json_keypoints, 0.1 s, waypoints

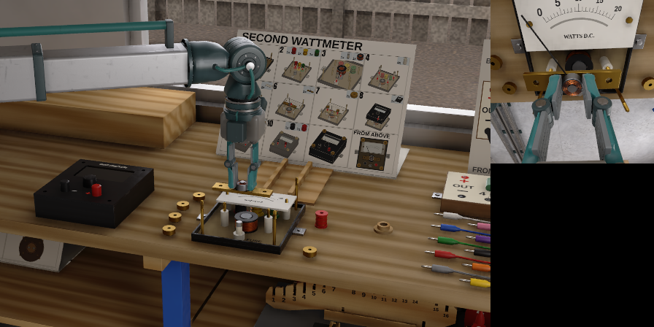R 837 436 103, 0 -1 -100, 100 -7 0, 23. Base. Camera 1167 -915 702, -22 90 -38, 97 24 1
{"arm": {"points": [837.0, 437.0, 222.6, 815.9, 437.5, 102.5, 858.5, 434.6, 102.6]}, "base": [0.0, 0.0, 0.000]}

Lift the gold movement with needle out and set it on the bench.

{"arm": {"points": [809.7, 461.6, 236.7, 794.7, 462.0, 116.7, 824.4, 460.1, 116.7]}, "base": [0.0, -0.7, 0.000]}
